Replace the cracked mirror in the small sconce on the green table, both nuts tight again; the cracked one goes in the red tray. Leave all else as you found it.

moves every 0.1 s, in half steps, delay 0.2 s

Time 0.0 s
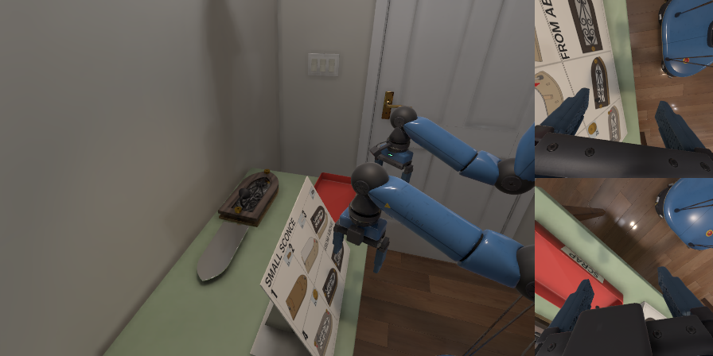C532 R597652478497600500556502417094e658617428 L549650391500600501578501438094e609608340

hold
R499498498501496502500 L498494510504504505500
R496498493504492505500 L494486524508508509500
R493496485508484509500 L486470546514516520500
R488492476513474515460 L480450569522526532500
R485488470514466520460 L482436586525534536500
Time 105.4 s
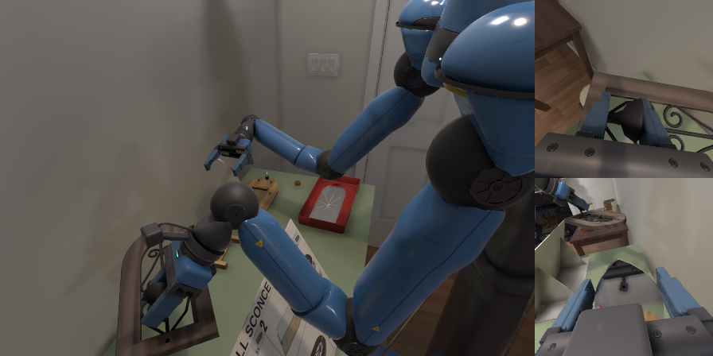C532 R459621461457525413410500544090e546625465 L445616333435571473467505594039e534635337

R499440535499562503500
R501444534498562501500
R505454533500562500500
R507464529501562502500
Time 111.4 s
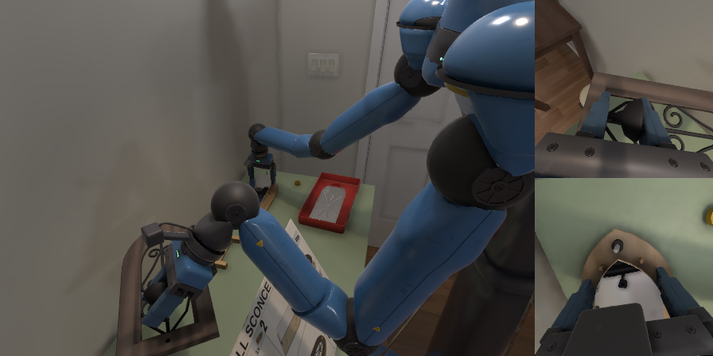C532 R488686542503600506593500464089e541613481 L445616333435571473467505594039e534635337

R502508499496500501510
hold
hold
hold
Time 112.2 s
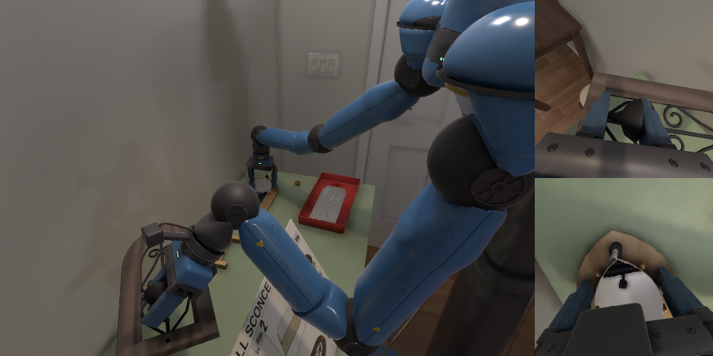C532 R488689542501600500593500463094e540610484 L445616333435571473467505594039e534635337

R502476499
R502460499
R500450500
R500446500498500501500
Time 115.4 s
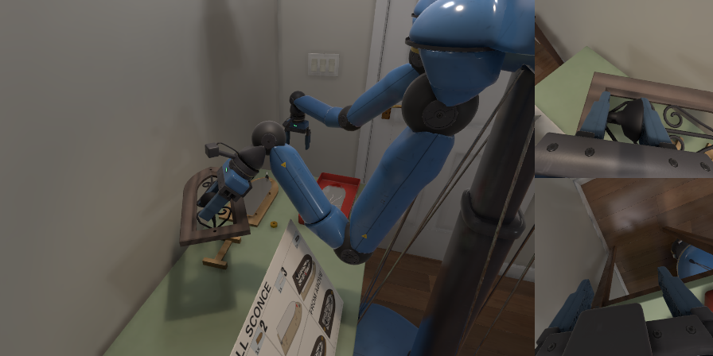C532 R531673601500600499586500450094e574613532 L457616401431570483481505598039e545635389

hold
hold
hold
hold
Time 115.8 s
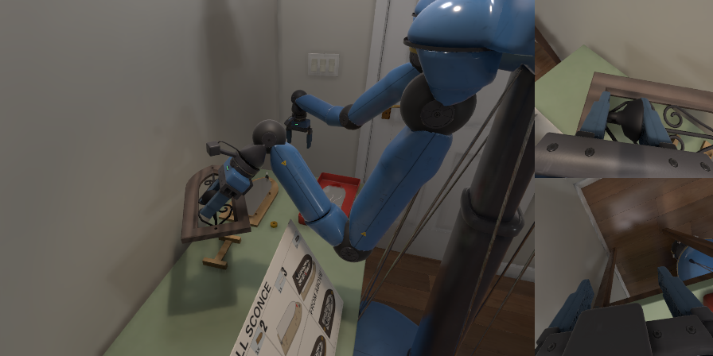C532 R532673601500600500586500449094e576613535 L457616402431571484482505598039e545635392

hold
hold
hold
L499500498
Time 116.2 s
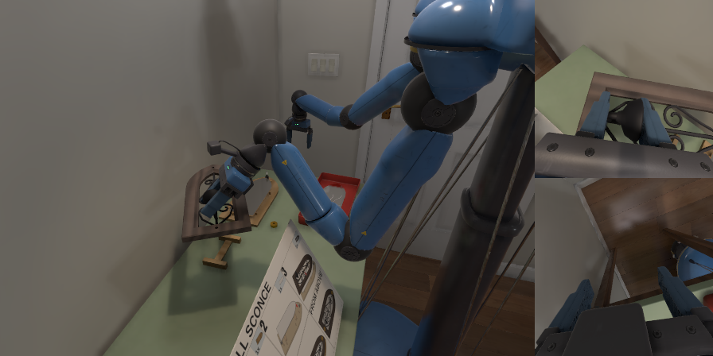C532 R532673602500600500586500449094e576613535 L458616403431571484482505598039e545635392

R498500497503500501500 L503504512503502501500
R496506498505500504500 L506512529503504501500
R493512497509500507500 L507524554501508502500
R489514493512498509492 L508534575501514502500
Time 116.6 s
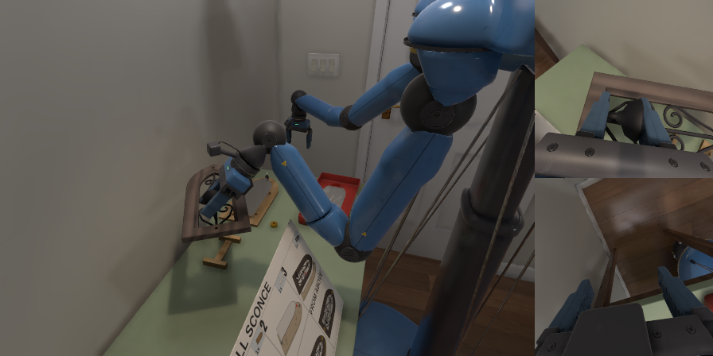C532 R532673601500600501586501449094e576613534 L457617404431571485483505598039e546636392

R487512489515498510500 L508540584503516501500
R487510487515498510460 L509544588503516501500
R486510485516498511460 L508544591503516501500
R488508484516498511469 L508544591503516501500
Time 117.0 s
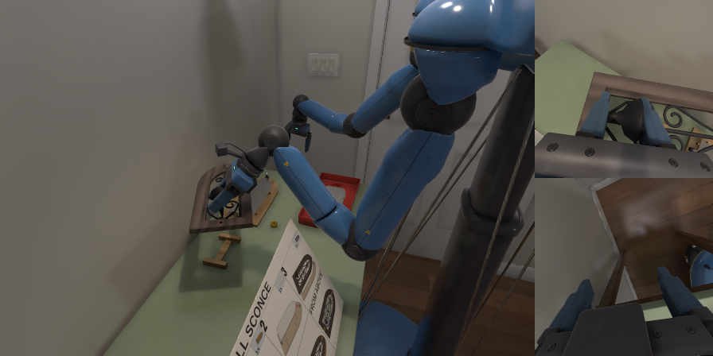C532 R529676600493599511586511451086e579619529 L459625421429570491492505600039e551637393

R490506483514498512500 L509544593503516501500
R490504480514498512500 L509544593503516501500
R492504479513500511500 L509542593503516501500
R494502478513500511500 L509542593503516501500
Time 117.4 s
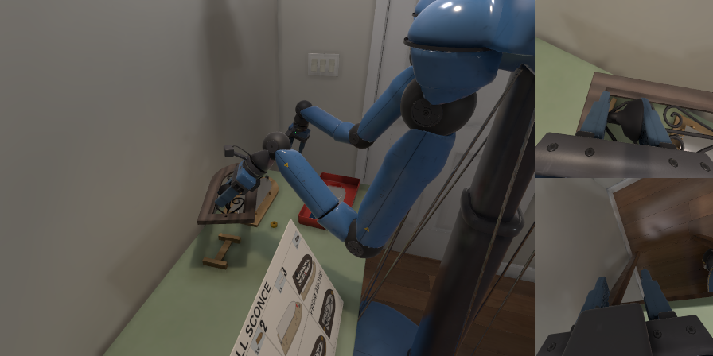C532 R526678596484596522585525454048e583625520 L460636441428569499503505600039e553637396

R496498474514498512500 L508542591503516501500
R498498473514498512500 L508544591503516501500
R498496473513498511500 L511542592503516501500
R500494472513498511500 L511542592504516500500
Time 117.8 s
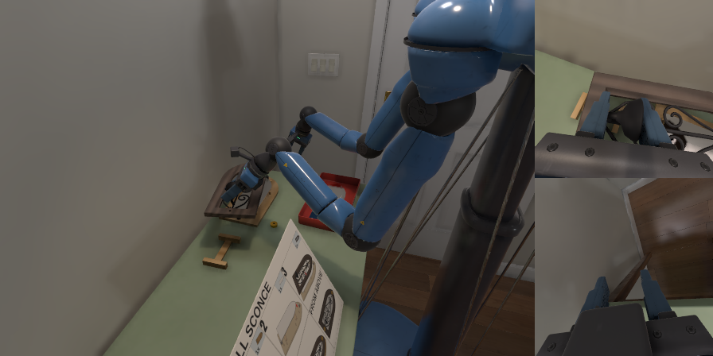C532 R525678591475592532583537458048e588631511 L461646461428569507514505599039e553636400

R501492471512498512500 L509542593504518500500
R503492470512498512500 L508542591502516499500
R504490472512498512500 L509540588502514499500
R505490474511498510500 L509536581504514500500
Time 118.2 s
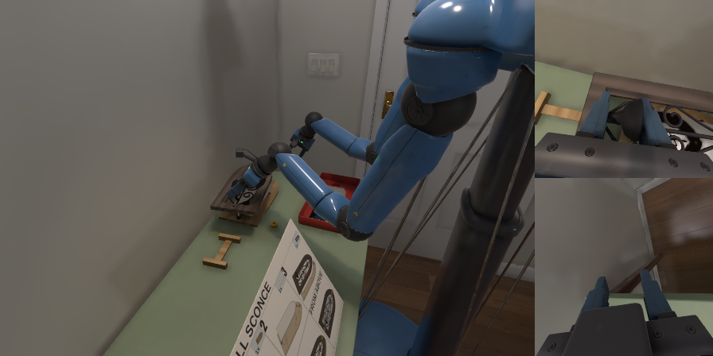C532 R525677585467586540580548463048e595635501 L463656481429568516526505597039e551634407

R504490479509498507500 L507526559504512500500
R502492487505500504500 L504514537502508499500
R500496493502500503500 L501504518502504499500
hold
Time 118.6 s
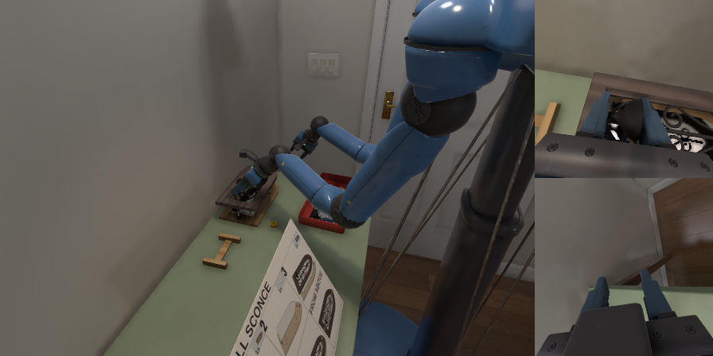C532 R526675579462581545577555468048e601638494 L464664496430568522534504594039e548630415

hold
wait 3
R503500501
hold
hold
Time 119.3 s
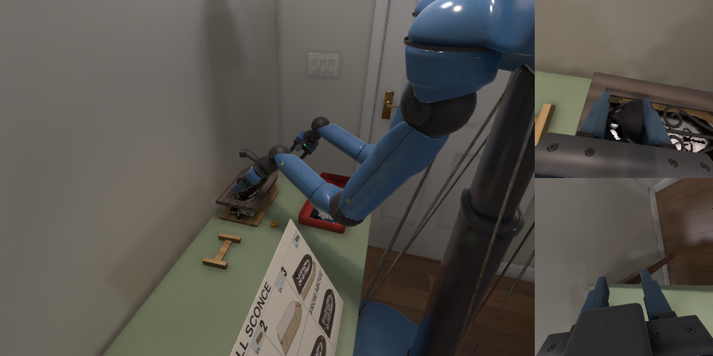C532 R526675579461580546577556468048e601638493 L464664497431568523535504594039e548629417

hold
L503500501
L503504501
L503506501
L502508499
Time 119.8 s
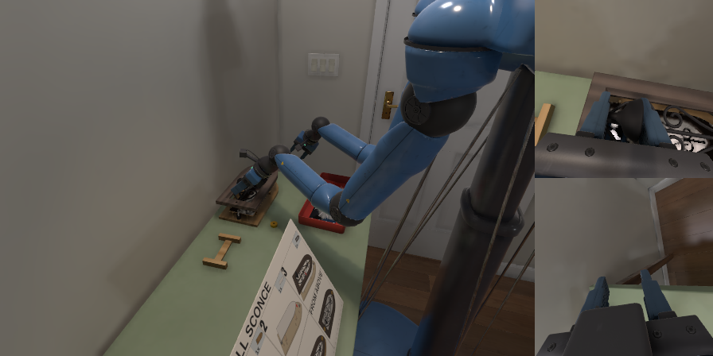C532 R526675579461580546577556468048e602638493 L464665497431568523535504594039e548629417

L503508501
L503508501
L503508501
L503510501
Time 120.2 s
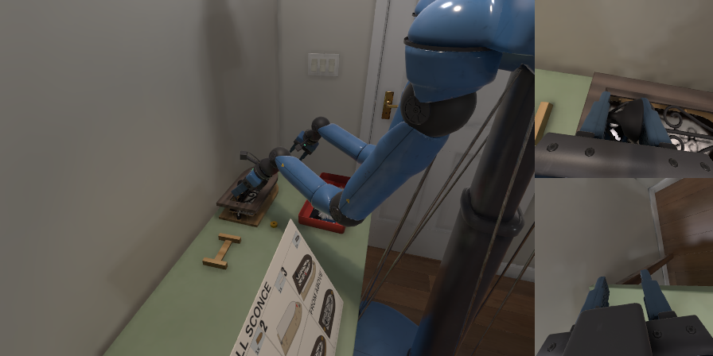C532 R526675579461580546577556468048e602638493 L464667498430568523535504594039e548629417

L503510501
L500508500
L500508500
L503510501
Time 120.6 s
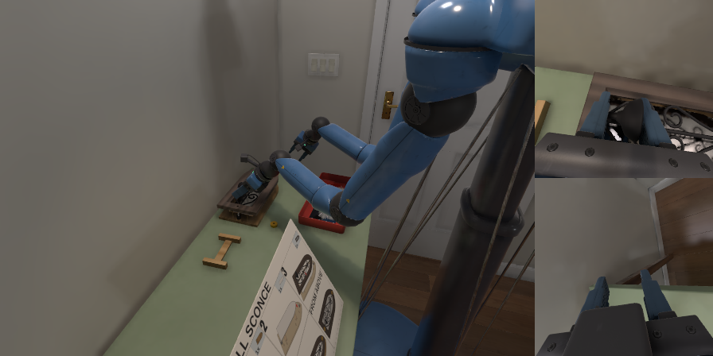C532 R526675579461580546577556468048e602638493 L465670498430568523535504594039e548629417

L503508501
L503508501
L500508500
L500510500
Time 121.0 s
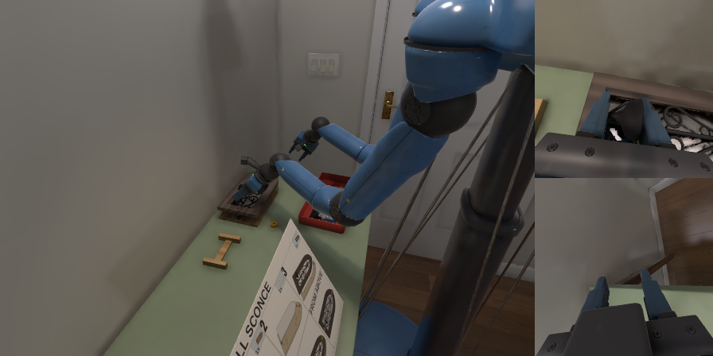C532 R526675579461580546577556468048e602638493 L465672498430568523535504594039e548629417

L501508502
L503508501
L503508501
L503508501
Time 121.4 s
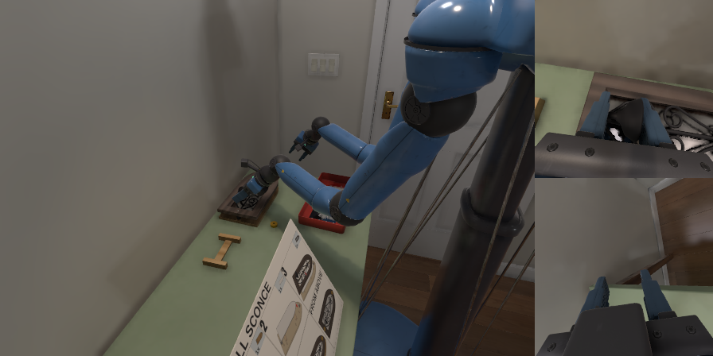C532 R526675579461580546577556468048e602638493 L464674498430568522535505594039e548629417

L501506502
hold
hold
hold
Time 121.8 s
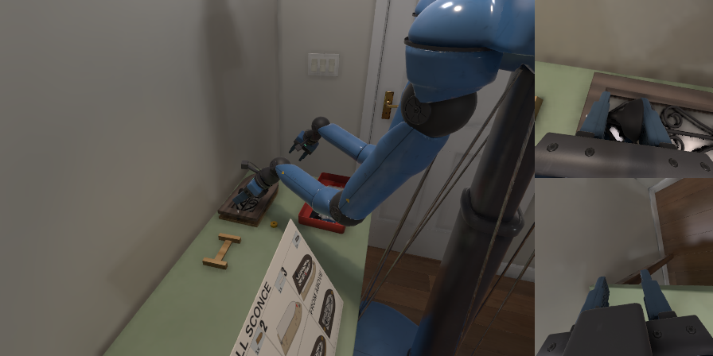C532 R526675579461580546577556468048e602638493 L465676498430568523535504594039e548629417

L500498500502500499500
hold
hold
hold
L502498499
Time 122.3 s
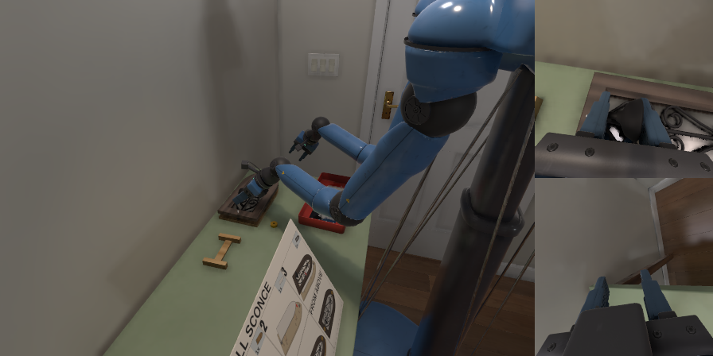C532 R526675579461580546577556468048e602638493 L465676498430568523535504594039e548629417

hold
hold
hold
L500498500500500500519
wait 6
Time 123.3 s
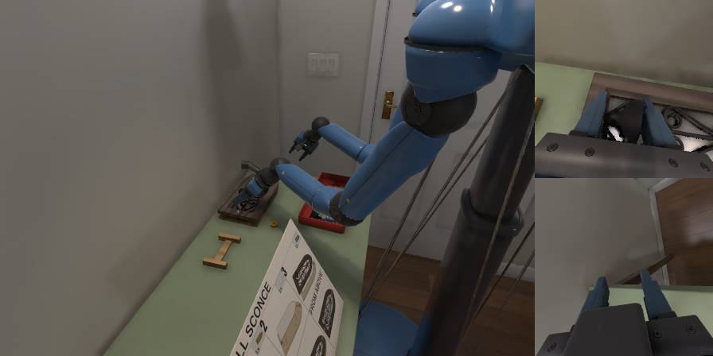C532 R526675579461580546577556468048e602638493 L464676498430568523535505594048e548629417

L506496499
L516490495
L528478492
L541464487502498499500
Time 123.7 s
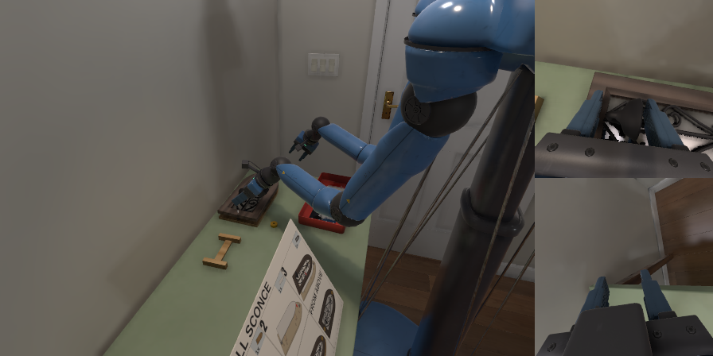C532 R526675579461580546577556468048e602638493 L465675498430568523535504594058e548630416

R500500496499500498500 L551462484504494495500
R498502489495500496500 L557472482507488489489
R494504478490498492500 L560492483515474475500
R489506467486496488500 L562514484523460461500
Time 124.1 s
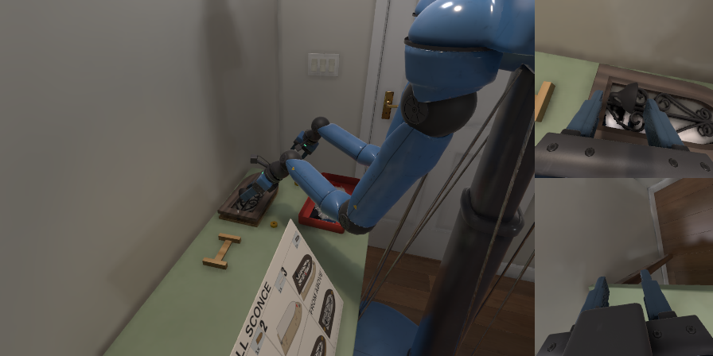C532 R526675578461581545577555468048e601638493 L475668495431569523532501595058e553632412

R489504458481496484500 L556522480524448455500
R492502449478496483500 L546520475524438451500
R497498444477496481500 L532512472521432450500
R500496442476494479500 L521504469518430452500
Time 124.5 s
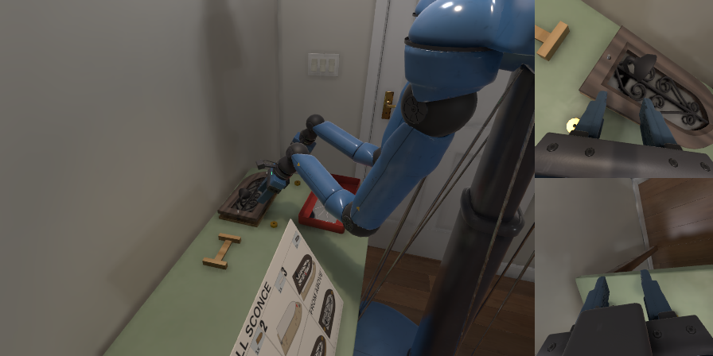C532 R524676570469589534583543464048e599637494 L488671491447583516498480598047e555633411

R503496440475494478500 L516504465514428454500
R504500437477494477500 L514508461511426456500
R504504437477494477500 L519514461506426459500
R505506439477494477500 L524522462501430462500
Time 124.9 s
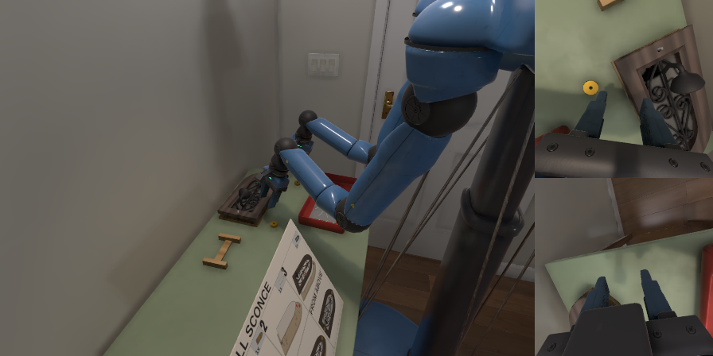C532 R524675557483597517590522462048e594636496 L493672484473596507441478578047e551632413

R502504450481496481500 L522520470500446469500
R503504466487498487500 L516514481499464479500
R500502481493498492500 L512510488498480489500
L505504497500492496500
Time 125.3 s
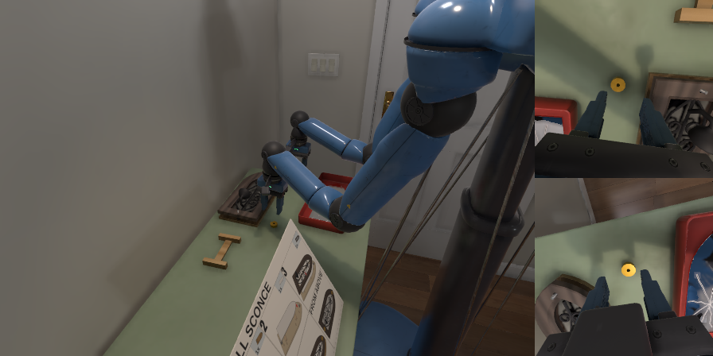C532 R525677545498600502593503463048e590635497 L497676476497600502409496542047e547631413

R502500499 L502500499
hold
R500500500500500500496 L500498500500500500496
R500506500 L500504500
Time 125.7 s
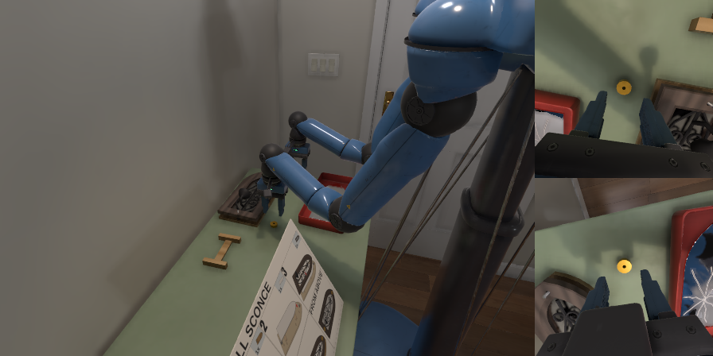C532 R525677544500600500593500464048e589635498 L498677476500600501407500536047e546631412

R500512500500500500495 L499512498500500500495
R502524499 L499522498498502501500
R502534499 L499532498
R502540499 L501538497
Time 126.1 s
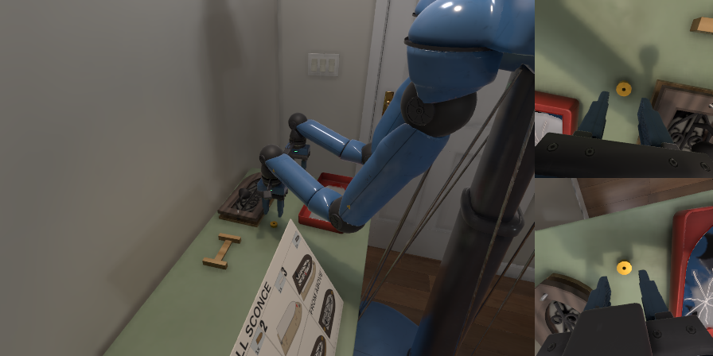C532 R525679544500600500593500464043e589635498 L498679475500600501407500536042e546631412

R500540500 L501542497
R500536500 L499538498
R500530500 L499530498
R500522500 L500520500
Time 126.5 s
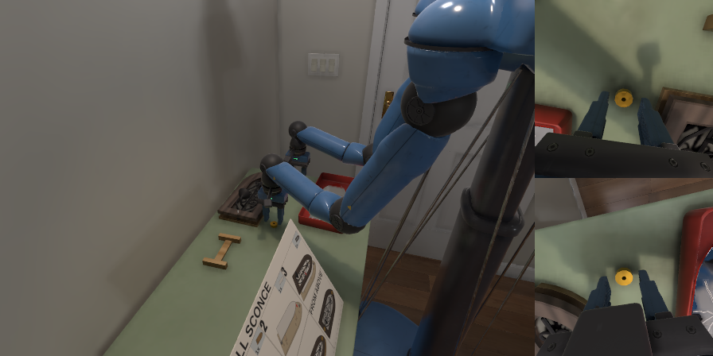C532 R526687544501600500593499464043e590635497 L498687475500600500407500537042e547631412

R502512499 L502512499
R502506499 L500506500
hold
hold
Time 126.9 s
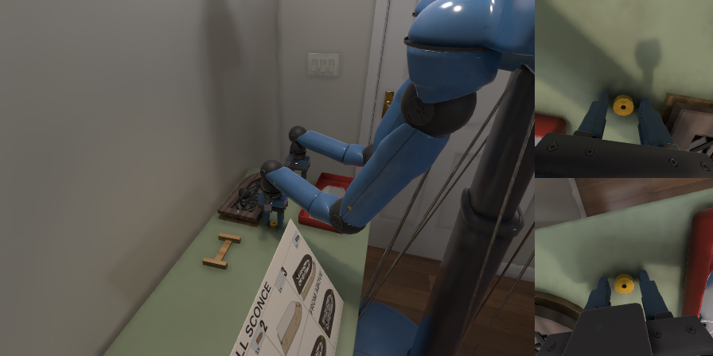C532 R526692544500600500593500464043e590635497 L498692475500600500407500537042e547631411

R500498500500500500467 L500498500498500501467
hold
R500500500
hold
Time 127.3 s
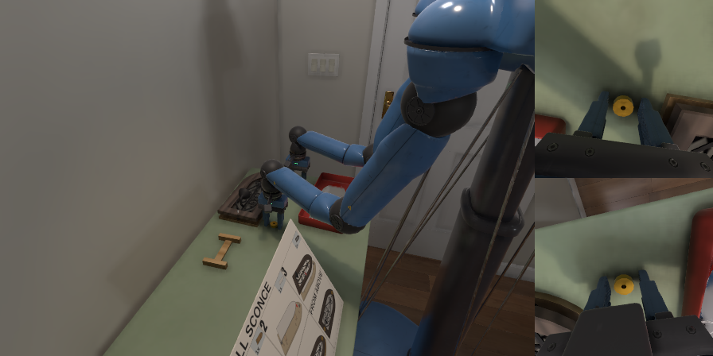C532 R526692544500600500593500464043e590635497 L498692475499600500407500537042e547631412

hold
hold
hold
R500492500 L502494499
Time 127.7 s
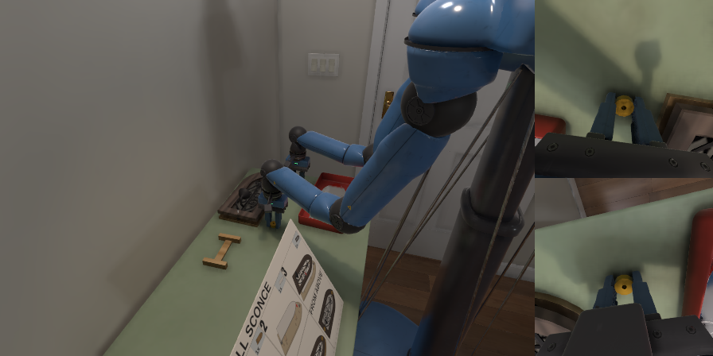C532 R526692544501600500593500464025e590635497 L498692475499600500407500537025e547631412

R500484500 L502486499
R500474500 L500474500
R500466500 L500464500
R500466500 L500466500
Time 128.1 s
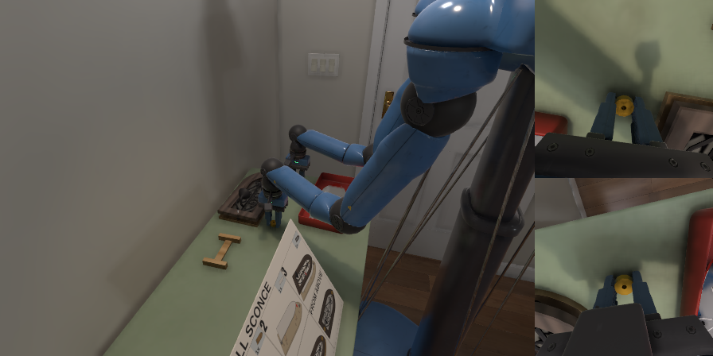C532 R526690544501600500593500464025e590635497 L498690475499600500407500537025e547631411

R500474500 L500474500
R499484498 L500484500
hold
hold
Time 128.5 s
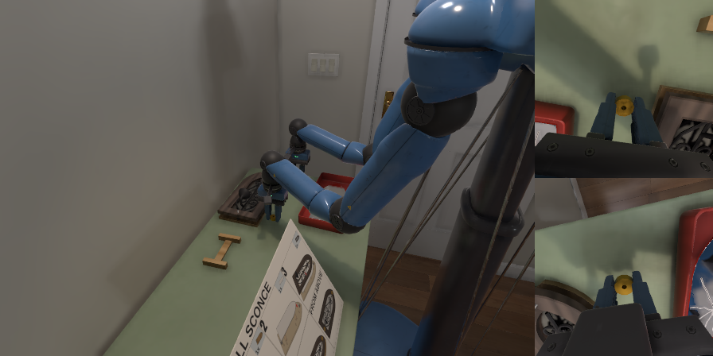C532 R526684544500600500593500464025e590635497 L498683475499600500407499537025e547631412

R502492499 L500484500
R498480501 L498466497
R486464504 L485448495
R470452509 L467438492
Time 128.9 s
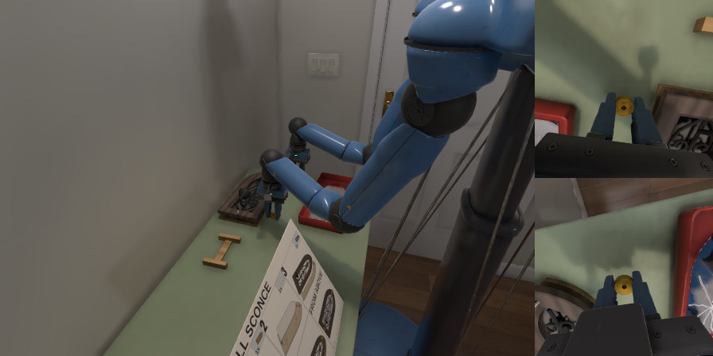C532 R526683544501600500593500464025e590635497 L498682475499600500407500537025e547631412

R446450516 L444448492501496497500
R426452524 L424468494
R413464529 L413488506500496500500
R410478528499498503500 L411502519
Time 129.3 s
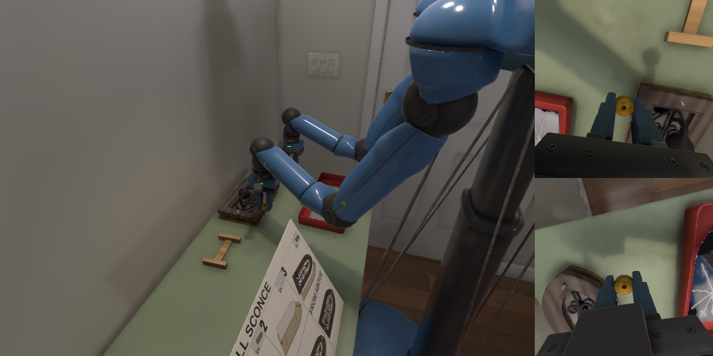C532 R517672546500600500593500464025e583632501 L489669473500600500406500535025e542629414

R417494524 L420508534
R431506521501500502500 L434510546501502502500
R452512513 L460508545
R474514507 L479504536501502502500
